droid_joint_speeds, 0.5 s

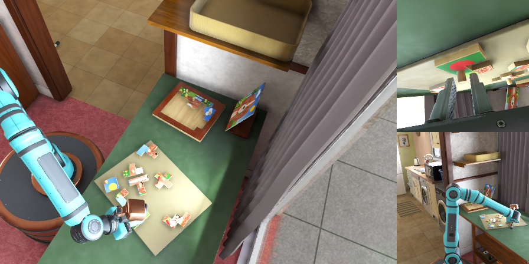R joints 43 1 121 57 63 -110, 599 -268 38, 61 45 -65, -60 80 0, 22. Camera 783 -594 1239, 0 54 -84, 99 13 8

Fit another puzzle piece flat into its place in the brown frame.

[-0.01, 0.00, -0.01, -0.02, 0.00, 0.02, 1.00]
